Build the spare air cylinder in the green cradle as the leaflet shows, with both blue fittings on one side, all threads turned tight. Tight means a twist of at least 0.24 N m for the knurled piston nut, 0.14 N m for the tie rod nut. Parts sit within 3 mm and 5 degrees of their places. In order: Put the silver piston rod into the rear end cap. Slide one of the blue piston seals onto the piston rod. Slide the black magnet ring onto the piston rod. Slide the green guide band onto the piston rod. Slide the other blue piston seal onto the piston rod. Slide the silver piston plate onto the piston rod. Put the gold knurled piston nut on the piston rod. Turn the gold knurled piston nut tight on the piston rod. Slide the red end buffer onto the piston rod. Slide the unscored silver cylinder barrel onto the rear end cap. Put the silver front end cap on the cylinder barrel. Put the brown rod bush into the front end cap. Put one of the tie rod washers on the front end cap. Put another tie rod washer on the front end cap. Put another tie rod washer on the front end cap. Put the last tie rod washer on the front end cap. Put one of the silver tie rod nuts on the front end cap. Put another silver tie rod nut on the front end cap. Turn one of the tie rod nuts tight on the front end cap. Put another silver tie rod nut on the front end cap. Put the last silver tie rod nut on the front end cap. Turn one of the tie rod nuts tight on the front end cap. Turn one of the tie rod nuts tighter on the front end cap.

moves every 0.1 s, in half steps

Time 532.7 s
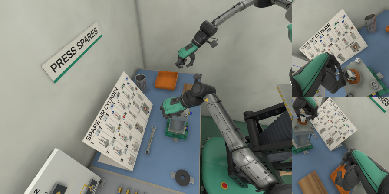C549 R542626413499600500401499484009t517530606i518564608m506544574r490540566l479539560e641557451 L516639341500600501598500478003t517467607i518441609m506456574r490459565l478461560e561593251

L499502498t501498498i500502497m500500499l500500499
L499502498t501494496i501505496m500500497r500500497l501500497
Lt501493496i501506497
L500500500499502498500t500497499i500502500m500500497r500500497l501499497
L498500501499516498500i500503499m500500497r500500497l501500498
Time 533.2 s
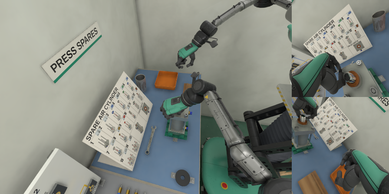C549 R542626413499600500401499484009t517530606i518564608m506544574r490540566l479539560e641557451 L516639340500600500599500484002t518466606i519442606m506456571r490460563l479460557e560594252

L498500501500536500500t501495499i501505499m500500497l500500498e503486474
L498500501500562500500t501494498i501505498m500500497r500500497l500500498
L498502501500582500500t501493497i501506498m500500497l500500498
L498502501500590500500i501506497m500500497r500499497l500499498
L499502503500590500500t501492496i501507496m500500497l500499498
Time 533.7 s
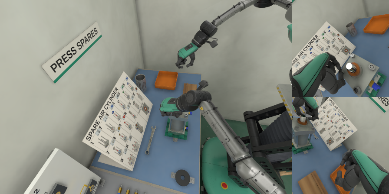C549 R542626413499600500401499484009t517530606i518564608m506544574r490540566l479539560e641557451 L515639341500600500572500431002t517466606i518442607m506456566r490460559l479460553e562589244

L499502503500590500500t501491496i501508496m500500497r500499498
L501500502502592499500m500499498r500499498l500499498
L501500502502592499500i502509496
L501500502500590500500
L501500502500584500500r499498500
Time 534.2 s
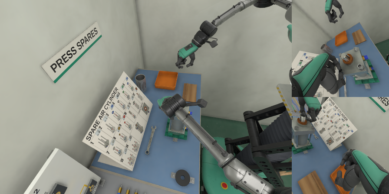C549 R542626413499600500401499484009t517530606i518564608m506544574r490540566l479539560e641557451 L515639342500600500496500400002t517466606i519442608m506455563r490458556l478459551e559588249

L503500501502574499500t501493497i501507497r500499500
L503500501500544500500t501498499i500502499e487494538
L502502499500512500500t500501500i499500500r500501500
L502502499500486500500t500502500i499498500r500501500
L501500497500464500500t500502500i500498500
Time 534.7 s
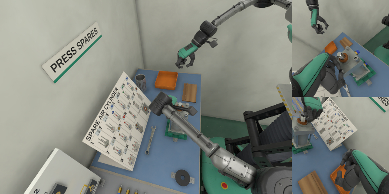C549 R542626413499600500401499484009t517530606i518564608m506544574r490540566l479539560e641557451 L516639342500600500467500406003t517467606i518441608m506455563r490458556l478459551e557588256

L498500496500438500500t500503501i500497500
L498500496500420500500t500502500i500497500
L501500497500412500500
L502500499500412500500m500500501l500500501
L502498499500414500500m500501505r500501502l500501503e506490481
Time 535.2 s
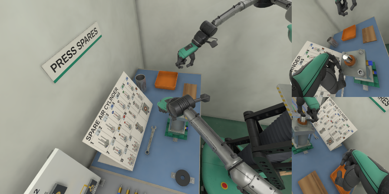C549 R542626413499600500401499484009t517530606i518564608m506544574r490540566l479539560e641557451 L515639341500600499537499407008t517469606i518438608m506455563r490458556l478459551e561587243

L501498497500412500500m500500506r500501506l501503504
L501498497500410500500i499499500m500500506r500501505l500501504
L501500497502410499500t500498500i499502500m500500507r500501507l501501506
L499500498501414502500t500495500i500505500
L500500500498422501500
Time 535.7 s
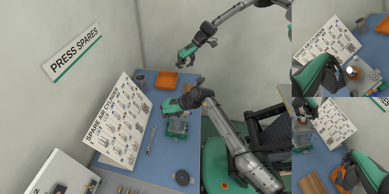C549 R542626413499600500401499484009t517530606i518564608m506544574r490540566l479539560e641556451 L516639340500600501593500463005t517468606i518439608m506456573r490460565l479461558e561590247

L500500500498450501500i500505500e489508537
L500500500t501499498i500502498
L500500500499510498500t502495496i501505496m500500497r500499498l500499498
L498500501499530498500t502492495i502507495r500500497l501500497
L498500501499554498500m500500497l501500497
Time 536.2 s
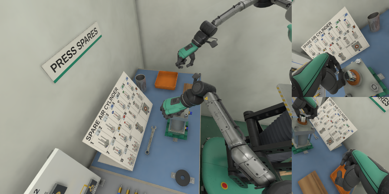C549 R542626413499600500401499484009t517530606i518564608m506544574r490540566l479539560e641556451 L516639340500600500596500474002t517466606i518442607m507456572r490460564l479460557e560590250

L499500503500578500500t501491496i501509496m500500497r500500497l501500498
L499500503500590500500i501509496m500500497r500500497l500500498
L499500503500590500500m500500497r500500497l500500498
L499500503500590500500m500500497r500500497l500500498
L501500502500588500500
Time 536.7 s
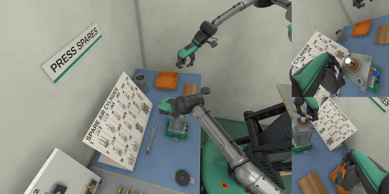C549 R542626413499600500401499484009t517530606i518564608m506544574r490540566l479539560e641556451 L515639341500600500556500417002t517466606i518442608m507456568r491460560l479461554e561586243

L501500502500588500500m500500497r500499498l500499498
L502500504500590500500
L504500503500588500500m500500497r499499498e480502555
L503500501502580499500i501508496m500499498l500499499
L503498501502552499500t501496498i501504498m500499500r500499500
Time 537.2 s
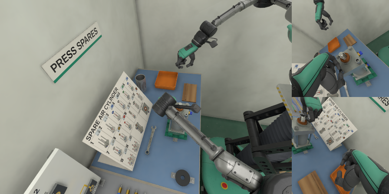C549 R542626413499600500401499484009t517530606i518564608m506544574r490540566l479539560e641557451 L515639342501600500471500404002t517466606i518441608m507456563r490459557l479459552e557587255

L502498499501520502500t500501500i500500499m500500502r501500501l500500501
L502500499499492503500i500499500l500501501
L501500497498472501500t500502500i500498500
L501500497500446500500t500503500i500498500
L501500497500424500500t500503500i499497500e517490440
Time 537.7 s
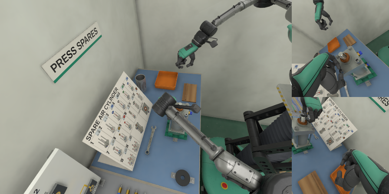C549 R542626413499600500401499484009t517530606i518564608m506544574r490540566l479539560e641557451 L515639342500600499484500401006t517468606i518439608m507456565r491459558l478460553e558587252

L500498496500414500500t500501500m500501502r500501502l501500501
L501498497501412502500i500498500m500501505r499500503l500500502e517496458
L502500499500410500500m500500506r499501503l500501505e515514477
L502500499502410499500m500500506
L499498498501408502500r500500502l501501504
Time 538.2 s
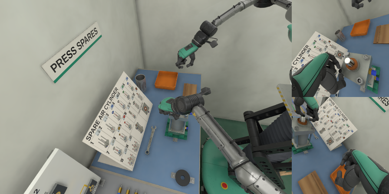C549 R542626413499600500401499484009t517530606i518564608m506544574r490540566l479539560e641557451 L516639341501600500561499421008t517469606i518437608m507456571r490460561l478461557e562587243

L499500498500408500500i500501500m500500503r500500505l501500503
L499500498500412500500t500495501i500505500
L501500497498418501500l500500501
L502498499498442501500i501505500
L500500500t501501499i500501499
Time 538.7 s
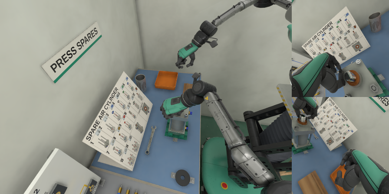C549 R542626413499600500401499484009t517530606i518564608m506544574r490540566l479539560e641557451 L516639340500600501598501483002t516466607i518441608m507457574r490460566l479461560e560593252

L497502499497506499500t502497497i501504497m500500498r500499498l500500498
L497502499497526499500t502493495i501506495m500500497r500500497l501500497e500486482
L500500500499550498500t501492496i501506497m500500497r500500497
L498500501499574498500t501491496i501507497m500500497r500500497l501499497
L499500503500588500500i501508497m500500497r500500497
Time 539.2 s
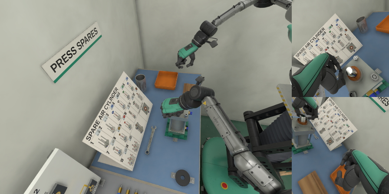C549 R542626413499600500401499484009t517530606i518564608m506544574r490540566l479539560e641557451 L516639340500600500591499458001t518466605i518442607m507456571r490460563l479461557e561590246

L499500503500590500500m500500497r500500497l500500498
L501500502502590499500m500500497r500500497l500500498
L501500502502588499500t500491496i502509496m500500497l500500498
L501500502500588500500m500500497r500499497l500499498
L502500504500590500500
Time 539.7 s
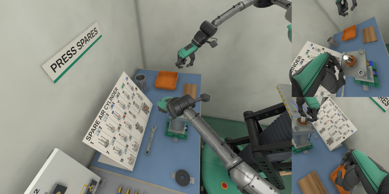C549 R542626413499600500401499484009t517530606i518564608m506544574r490540566l479539560e641557451 L515639341500600500521500402001t518465606i519442608m507456566r490460558l479460553e560587245

L504500503502588499500i501509495m500499497l500499498
L504500503500582500500r499499499
L503500501500560500500t500496498i501505497m500500499r500499500l500500499e484494548
L502500499500528500500t501500500i501500500m500501502r500500501l500500501
Lt500501500i501499500
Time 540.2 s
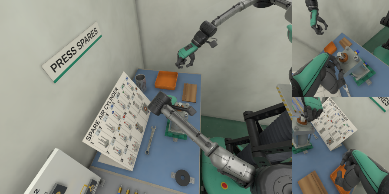C549 R542626413499600500401499484009t517530606i518564608m506544574r490540566l479539560e641557451 L515639342501600500462500408001t518465606i519442608m507456564r490459557l478459551e556587257

Lt500502500i500498500r500501500
Lt500503501i500498500
Lt500503500i500497500
hold
L500500500500488500500i500497500m500500502r500500502l500500502
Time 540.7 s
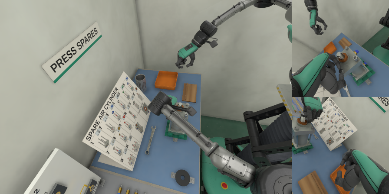C549 R542626413499600500401499484009t517530606i518564608m506544574r490540566l479539560e641557451 L516639342500600500462500408006t518469606i519438608m507456565r490460557l478459552e556587257

L500502500500470500500i499499500m500500505l500500503
L500502500501446502500m500500506r500500504l501502505
L499502498501422502500m499500506
L500500496500410500500l501501503
L501498497500410500500r500500502l500500502e517500462
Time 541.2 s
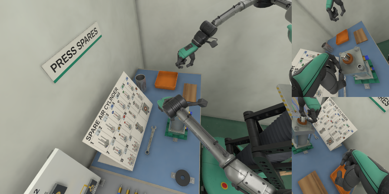C549 R542626413499600500401499484009t517530606i518564608m506544574r490540566l479539560e641557451 L515640341500600499517499401007t518469606i518437608m506457573r491460562l479461558e560586246

L502498499502410499500m500500501e520528481
L500500500502412499500r500500502l500500501
L499500498501420502500t500498500i500503499r500500503
L497498499501450502500t500495501i501506500
hold
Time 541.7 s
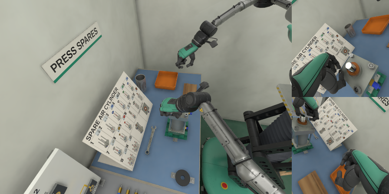C549 R542626413499600500401499484009t517530606i518564608m506544574r490540566l479539560e641557451 L515639341499600501575501434006t518468606i518438608m506457574r491460565l479461559e563592244

Lt500501500i500505500
L500500500497502499500i500501499
L498500501497516499500t500497498i500504498r499500499
L498500501500536500500t500493496i501506496m500500497r500500497l500500498
L500500500500560500500t501495498i501505498r500500497l501500497
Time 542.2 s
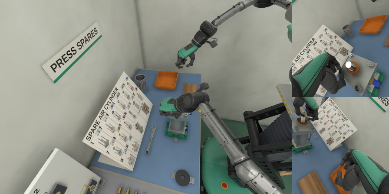C549 R542626413499600500401499484009t517530606i518564608m506544574r490540566l479539560e641557451 L515639341500600500569500427002t518467606i518443608m506457573r490460565l479461559e563591244

L500500500500578500500i501504498m500500497r500500497
L499500503500580500500t500496498i501505497m500500497r500500497l501499497
L499500503500572500500t499495498i501506497m500500497r500500497
L501500502500544500500t498494497i501507496m500500497r500500497l500500498
L501500502500516500500t499495498i501506497l500500499
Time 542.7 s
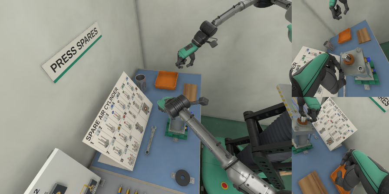C549 R542626413499600500401499484009t517530606i518564608m506544574r490540566l479539560e641557451 L515639342499600500514500401002t520467606i518442608m506457568r490460560l479460554e561589246

Lt500498499i501502499m500500501r500500501
Lt500501500i500499500l500500501
Lt500502500
Lt500503500i500498499
Lt500503500i500498500
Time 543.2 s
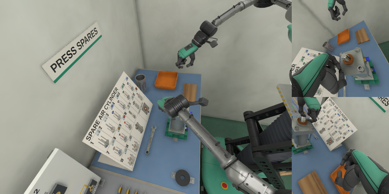C549 R542626413499600500401499484009t517530606i518564608m506544574r490540566l479539560e641557451 L515639342500600500512500401005t520469606i518441608m506457569r491460561l479460555e561590247

Lt499503500i499497500
Lt499501500i499496500m500500502r500500501l501500501
Lt498499500m500500504r500500502l500500502
Li500499500m500500502
Lm500500502r500500502l500500502
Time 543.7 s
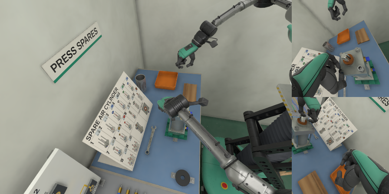C549 R542626413499600500401499484009t517530606i518564608m506544574r490540566l479539560e641557451 L515639342500600500512500401008t518470606i518436608m506457572r491460563l478460557e561590247

Lm500500502r500500502l500500502
hold
L500498500m500499502r500500502l500500501
L500490500l500500501
L502480499
L502478499
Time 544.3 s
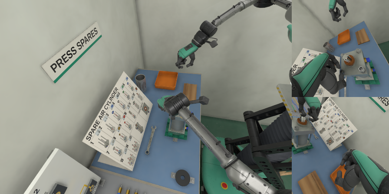C549 R542626413499600500401499484009t517530606i518564608m506544574r490540566l479539560e641557451 L515637342499600500512500401008t518470606i518437608m506456574r491460566l478460559e561589246

L500480500500498500500t500501500i500499500l501501501
L500484500500486500500
L500484500500472500500
L502482499500454500500
L502476499500438500500
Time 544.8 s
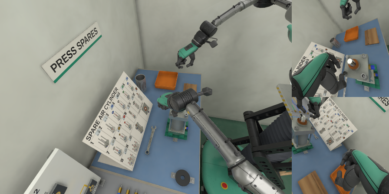C549 R542626413499600500401499484009t517530606i518564608m506544574r490540566l479539560e641557451 L515632341500600500538500408010t518471606i518436608m506456574r491460566l479461560e561587244

L502476499502432499500
L506478499502430499500
L510484497500430500500
L516490496500430500500
L522496496500430500500
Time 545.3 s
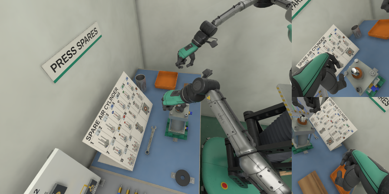C549 R542626413499600500401499484009t517530606i518564608m506544574r490540566l479539560e641557451 L518627341500600501587501450010t518471606i518436608m506456574r491460566l479461560e561587244

L524498495500428500500e488508535
L526500494499428498500
L526500494499430498500
L528502493499430498500
L528502493497430499500
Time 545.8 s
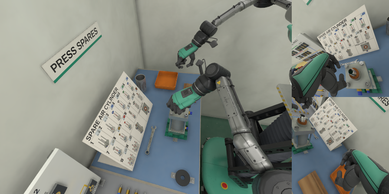C549 R542626413499600500401499484009t517530606i518564608m506544574r490540566l479539560e641557451 L525627339499600501599501515010t518471606i518436608m506456574r491460566l479461560e558591256

L528502493497430499500e489500559
L528502497499430498500e471442550
L527502496499430498500e462392548
L524502490498430496500e470386546
L518504491498428496500e484412548
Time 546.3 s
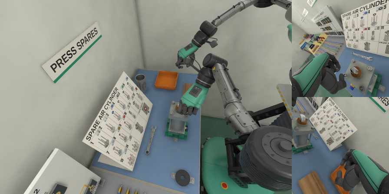C549 R542626413499600500401499484009t517530606i518564608m506544574r490540566l479539560e641556451 L531628337499600501569500572010t518471606i518436608m506456574r491460566l479461560e552575269

L515510495498428496500e494444555
L510516497501430497500e499466547
L504520498501438497500e501476542
L500524500499456498500e503482532
L500526500499474498500e502492521
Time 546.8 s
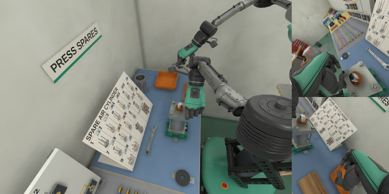C549 R542626413499600500401499484009t517530606i518564608m506544574r490540566l479539560e641556451 L533633336500600500522501597010t518471606i518436608m506456574r491460566l479461560e552565281

L500514500e501494511
L502506499500498500500
L500498500
hold
L500500500
L500506500
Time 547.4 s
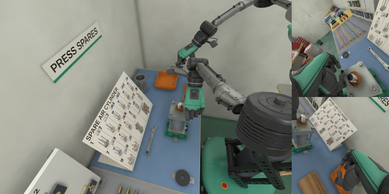C549 R542626413499600500401499484009t517530606i518564608m506544574r490540566l479539560e641556451 L533635336500600500520500598010t518471606i518436608m506456574r491460566l479461560e552565282

L500512500502502499500e500494504
L502514499e500490504
L502512499t499497500i500503500e501490502
L502508499t499495500i500505500e500498504
Li501505500e500498504
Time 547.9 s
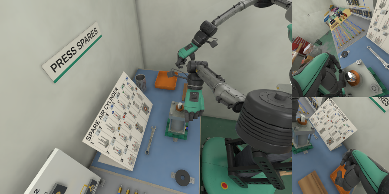C549 R542626413499600500401499484009t517530606i518564608m506544574r490540566l479539560e641556451 L533638336500600500520500598006t517468606i518438608m506456574r491460566l479461560e552563283

Li501505500
Lt500501499i500502499
Lt501498498i500504497m500500498r499499498l500500498
Lt501495497i501506496m500500497r500500497l500500497
Lt501494497i501506496m500500497r500500497l501500497
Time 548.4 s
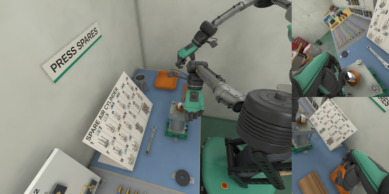C549 R542626413499600500401499484009t517530606i518564608m506544574r490540566l479539560e641557451 L533638336500600500520500598003t517466605i518442607m506456572r490460564l479461558e552563283

L501498502500502500500t501492497i501508497m500500497r500500497l501500497
L500498500500518500500m500500497r500500497e501476502
L500498500500536500500m500500497r500500497l500500497
L497500499500560500500i502509495m500500497r500500497e500466478
L497500499500580500500m500500497l500499498
